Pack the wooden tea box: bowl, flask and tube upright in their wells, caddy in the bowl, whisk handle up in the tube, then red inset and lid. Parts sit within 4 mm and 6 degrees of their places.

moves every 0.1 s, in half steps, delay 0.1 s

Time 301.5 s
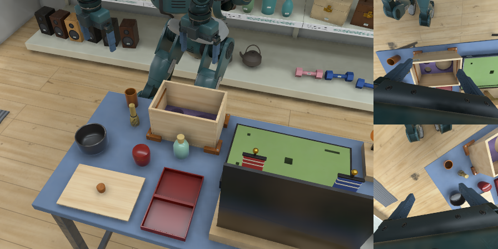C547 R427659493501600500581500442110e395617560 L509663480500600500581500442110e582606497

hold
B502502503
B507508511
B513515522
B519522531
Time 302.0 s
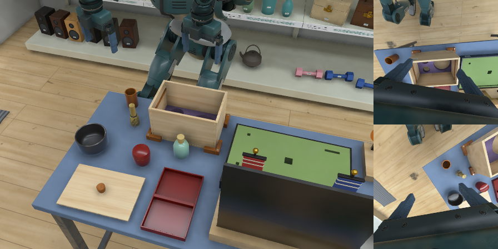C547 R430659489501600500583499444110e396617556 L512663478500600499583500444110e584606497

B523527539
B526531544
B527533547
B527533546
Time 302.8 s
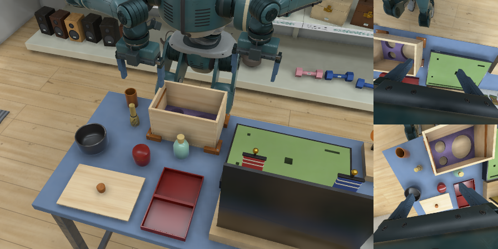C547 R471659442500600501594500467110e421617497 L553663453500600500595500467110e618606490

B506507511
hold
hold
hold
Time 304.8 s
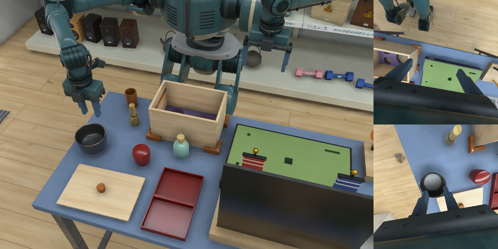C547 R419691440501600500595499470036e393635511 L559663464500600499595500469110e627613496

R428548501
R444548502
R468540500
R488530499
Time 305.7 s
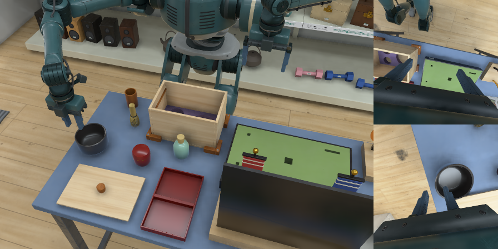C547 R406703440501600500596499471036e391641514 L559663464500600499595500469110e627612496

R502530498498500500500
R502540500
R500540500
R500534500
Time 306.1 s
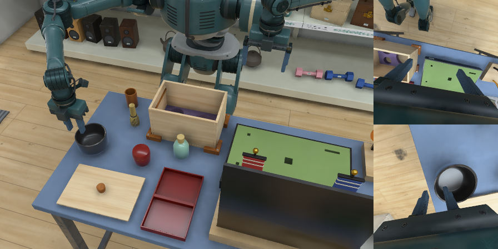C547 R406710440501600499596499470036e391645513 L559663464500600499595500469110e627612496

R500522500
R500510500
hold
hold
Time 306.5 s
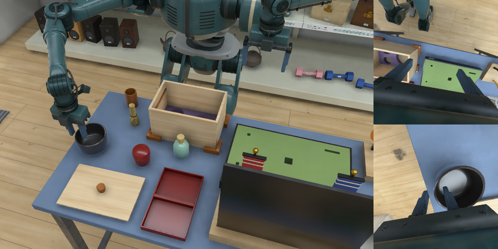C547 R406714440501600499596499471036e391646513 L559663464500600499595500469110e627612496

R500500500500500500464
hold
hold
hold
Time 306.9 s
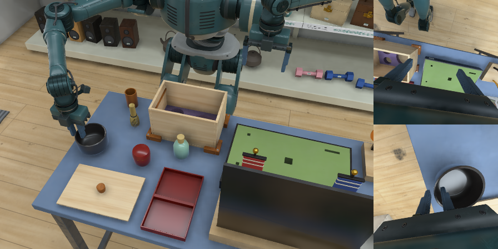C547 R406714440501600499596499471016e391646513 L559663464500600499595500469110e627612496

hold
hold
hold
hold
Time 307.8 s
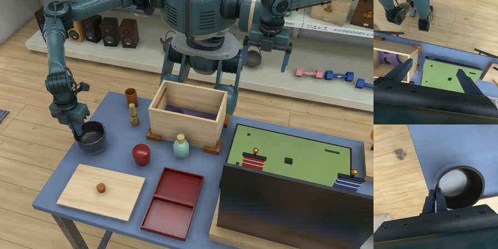C547 R406710440500600499596500471005e391644513 L559663464500600500595500469110e627612496

R518396503
R533400508e504452502
R555412510e510454495
R575428513e513464491
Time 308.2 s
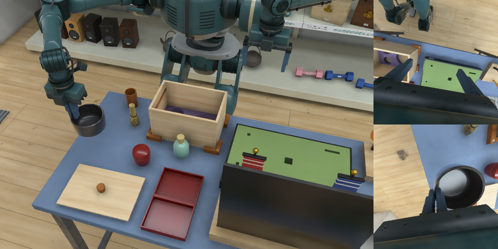C547 R410689441500600499596499471005e391635514 L559663464500600500595500469110e627612496

R591446516e517472487
R600462519e521476483
R604476519
R604484519
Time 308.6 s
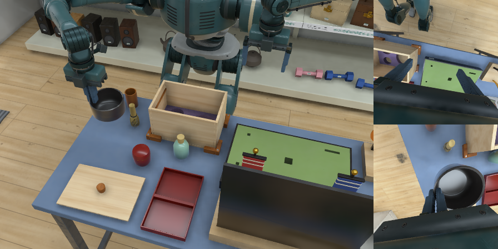C547 R432676445500600499596500471005e396627510 L559663464500600500595500469110e627613496

R604488521
R606488521
R606488521
R606490521e550482464
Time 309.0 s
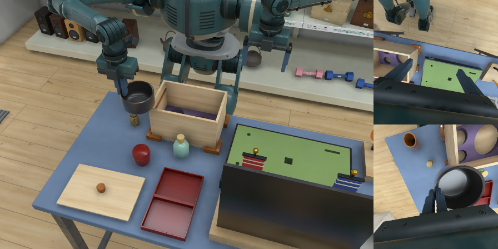C547 R455673449500600499596500471005e405624502 L559663464500600499595500469110e627612496

R606492521e556482464
R606496519e562486464
R606508519e564492465
R602522519
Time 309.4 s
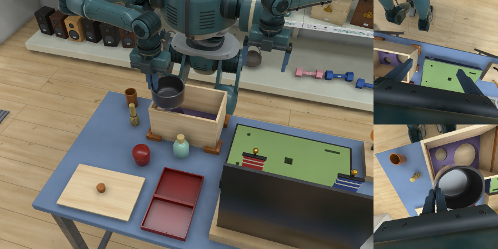C547 R479673453499600500596500471005e418621494 L559663464500600500595500469110e627612496

R587544518
R571566513
R547584509
R522592504
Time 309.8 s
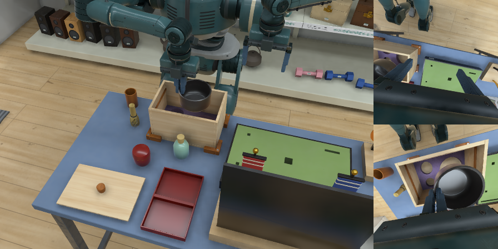C547 R497685457499600500596500471005e430627487 L559663464500600499595500469110e627612496

R506584502
R502568500
R500546500
R500528500
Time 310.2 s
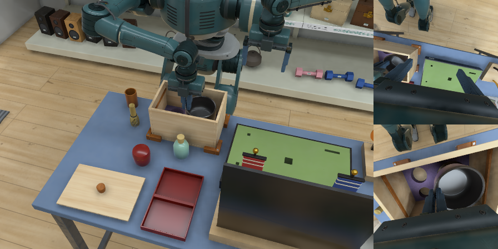C547 R499702457500600500596500471005e431635486 L559663464500600499595500469110e627612496

R500512500
hold
R500498500
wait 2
R508504499500500498500
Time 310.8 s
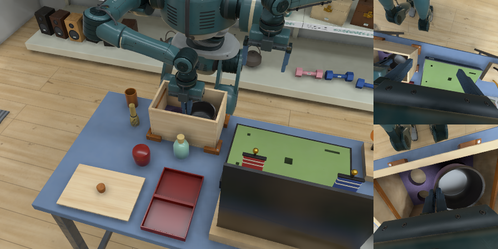C547 R499705457500600500596500471005e431636485 L559663464500600499595500469110e627612496

R514510497
R510512497
R504512500
R500516502500500498500
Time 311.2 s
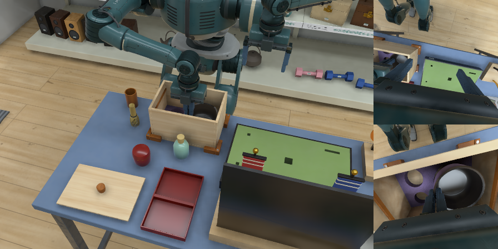C547 R501707456500600500596500471005e432638485 L559663464500600500595500469110e627612496

R500518500
R500518500
R500514500
R500508500
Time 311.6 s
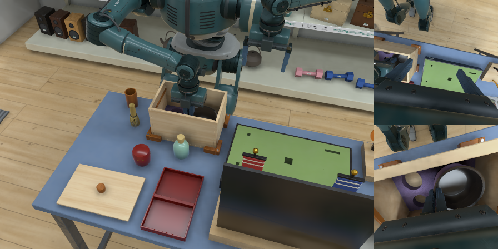C547 R501712456500600500596500471005e432640484 L559663464500600500595500469110e627612496

hold
hold
R502502500500500500524
Re502494500
hold
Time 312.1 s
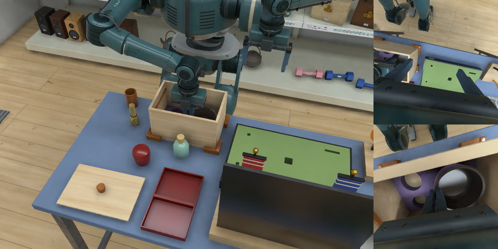C547 R501712456500600500596500471013e433640484 L559663464500600499595500469110e627612496

R498500500
hold
hold
R500490500
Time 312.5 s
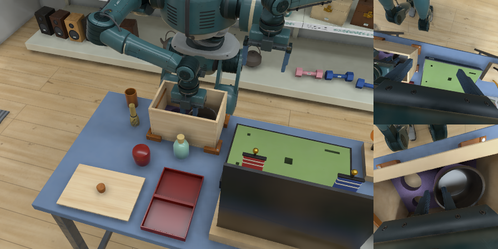C547 R501712456501600500596499470029e433640484 L559663464500600499595500469110e627612496

R500474500
R498452496
R497430492
R497416484
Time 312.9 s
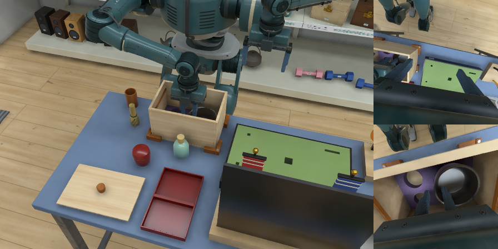C547 R501707456501600499596499471029e432637485 L559663464500600500595500469110e627612496

R494410470
R489422451
R485440427
R482470413
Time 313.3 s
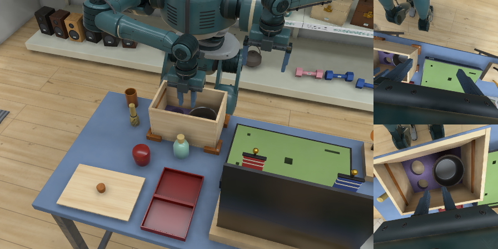C547 R498687447501600500596499471029e434628486 L559663465500600499595500469110e627612496

R480502409
R483532423
R489556451
R494562474
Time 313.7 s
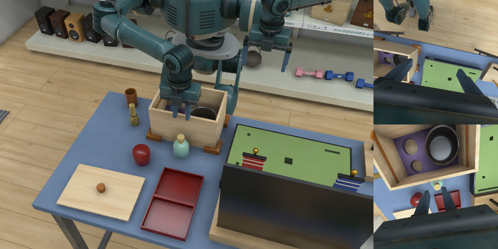C547 R495689430501600501596499471029e442634483 L559663464500600499595500469110e627612496

R497548490
R500528498
hold
R500504500
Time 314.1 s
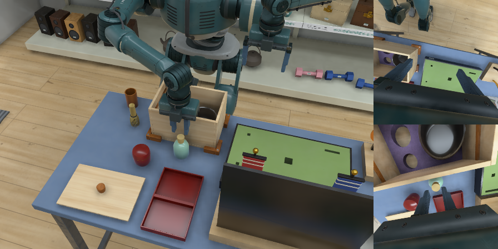C547 R494697428501600500596499471029e442637483 L559663464500600499595500469110e627612496

hold
hold
hold
R500512500500502500522
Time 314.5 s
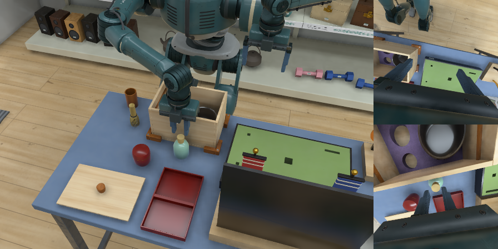C547 R494698428501600500596499471029e442638483 L559663464500600499595500469110e627612496

R500526500
R502532500500500502500
R502532498
R500526500
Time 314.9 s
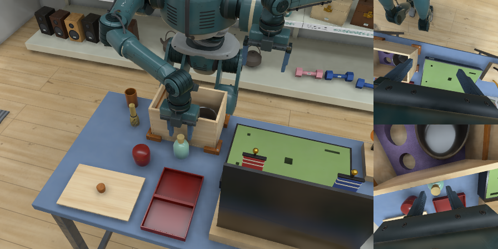C547 R494704428500600500595500470051e443641482 L559663464500600499595500469110e627612496

R498518500
R500510500
hold
R500500500
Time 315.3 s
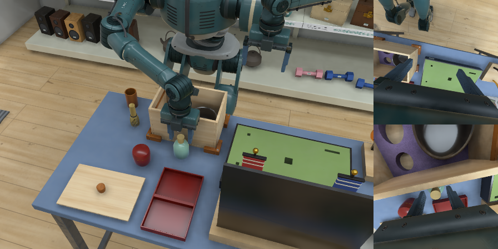C547 R494707428500600500595500470051e443642482 L559663464500600499595500469110e627612496

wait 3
R500500500500500500460
R500500500500500500460
R500500500500500500460
R500500500500500500460
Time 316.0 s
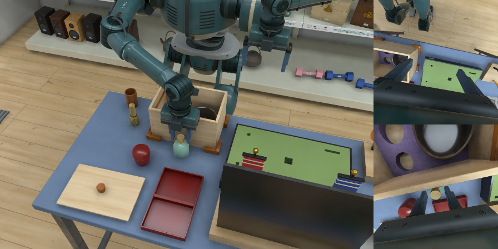C547 R494706428500600500595500470034e443642482 L559663464500600499595500469110e627612496

R500500500500500500466
hold
hold
hold
R500492500
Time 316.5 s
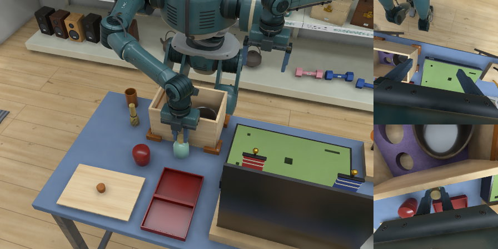C547 R494706428500600500595500470023e443642482 L559663464500600499595500469110e627612496

R500476500
R500452500
R500426500
R500410500
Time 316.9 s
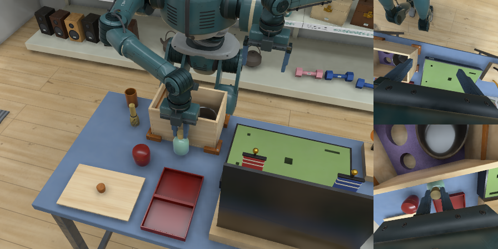C547 R494699428500600500595500470023e443639482 L559663464500600500595500469110e627612496

R500402500
R500400502
R501400510
R498414530e489446515
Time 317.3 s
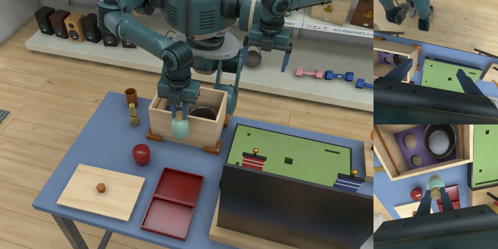C547 R494675429500600500596500470023e444626484 L559663464500600500595500469110e627612496

R492432557
R489460577
R488494591
R489518597
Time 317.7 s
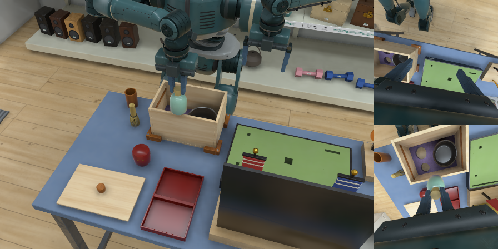C547 R492665445500600499596500471023e432618489 L559663464500600500595500469110e627613496

R489530595
R490542589
R492558581
R494572559
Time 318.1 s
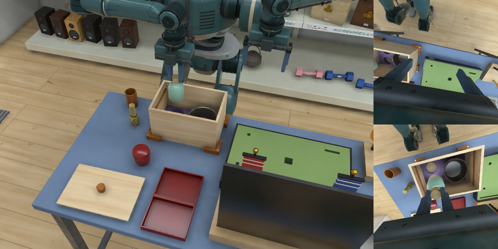C547 R490674464499600499596500470023e421620493 L559663464500600500595500469110e627613496

R496584532
R499582512e493534492
R500568504e501528492
R500550500e502522494
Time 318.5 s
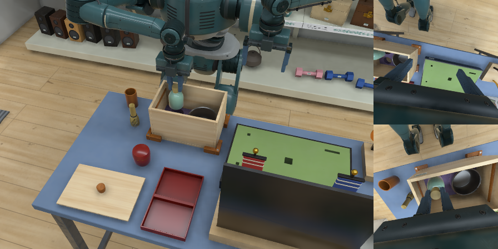C547 R490692468499600499595500470023e419628492 L559663464500600499595500469110e627613496

R500534500
R500520500
hold
hold
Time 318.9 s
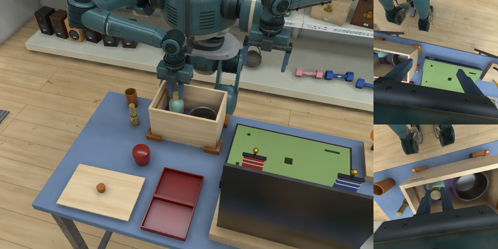C547 R490697468499600500595500470023e419630491 L559663464500600499595500469110e627613496

hold
R500504502
R498512502
R498514502
R498514500
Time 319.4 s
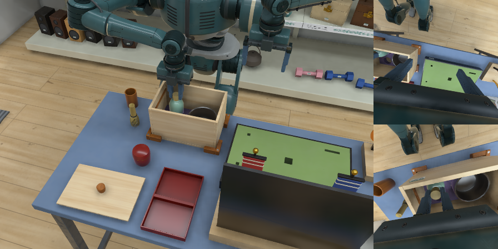C547 R489698468499600499595500470023e419631491 L559663464500600499595500469110e627613496

R500520500
R500524500
R500522500
R500518500
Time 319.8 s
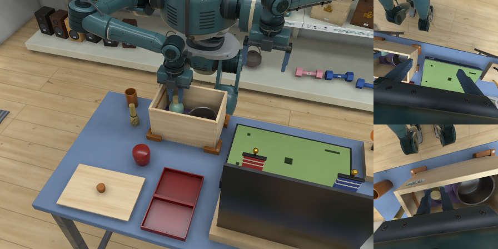C547 R489703468499600499595500470023e419634490 L559663464500600499595500469110e627613496

R500510500
hold
hold
R500504500500500500527
hold
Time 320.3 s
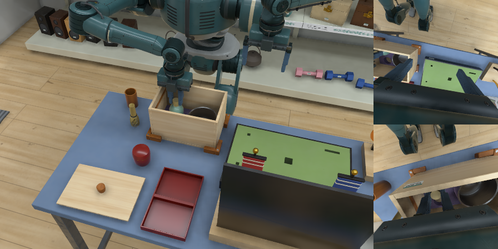C547 R489704468500600499595500470023e419634490 L559663465500600499595500469110e627613496

hold
hold
hold
hold
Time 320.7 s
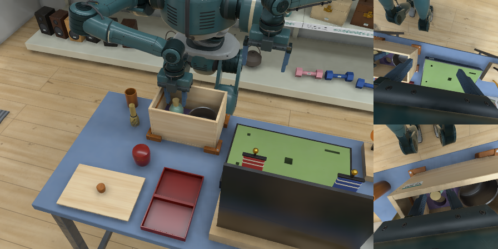C547 R489705468500600499595500470050e419635490 L559663464500600500595500469110e627613496

R500488500
R500470500
R496448500
R492424505
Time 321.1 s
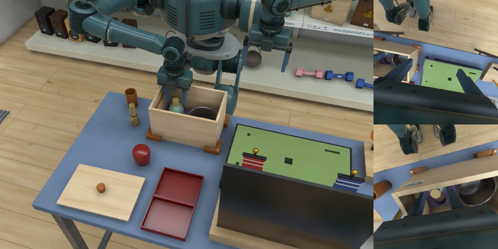C547 R489700468500600499595500470050e418631491 L559663464500600499595500469110e627613496

R477414512
R453420519
R430444529
R412476538e422488562
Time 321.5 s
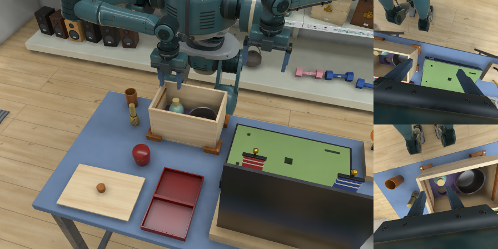C547 R482683472500600499595500470050e409624499 L559663464500600500595500469110e627613496

R405504543502500500500e419504570
R405522541e421522574
R408536538e427530577
R410544538
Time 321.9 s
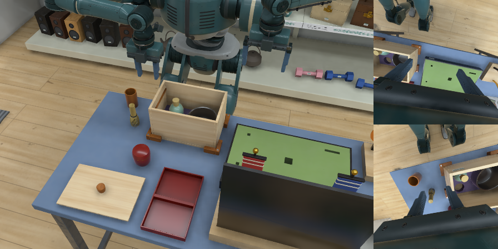C547 R461685481500600499595500470050e391627516 L559663464500600500595500469110e627613496

R424554533
R448564524
R471562514
R488546505
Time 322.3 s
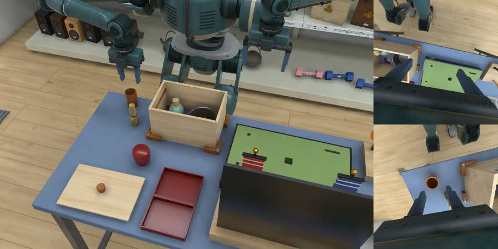C547 R447696487500600499595500470050e384634527 L559663465500600499595500469110e627613496

R498528500
R500512500
hold
hold
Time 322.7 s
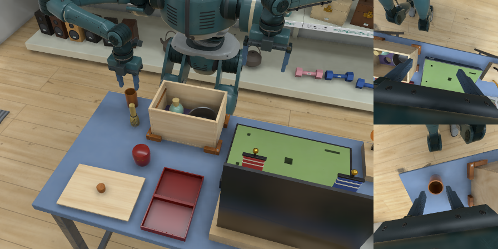C547 R445703487499600499595500470050e383638528 L559663464500600499595500469110e627613496

hold
R500512500500500500518
R502526500
R502534500
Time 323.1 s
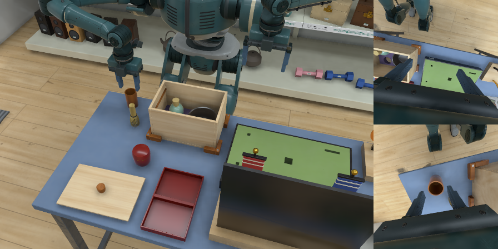C547 R446705488499600500595500470064e383639527 L559663464500600499595500469110e627613496

R500534500
R500526500e502506496
R500518500
R500510500
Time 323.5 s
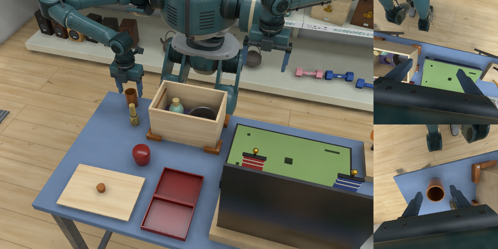C547 R446711487499600500595500470068e383641526 L559663464500600500595500469110e627613496

hold
hold
hold
R500500500500500500460
R500500500500500500460
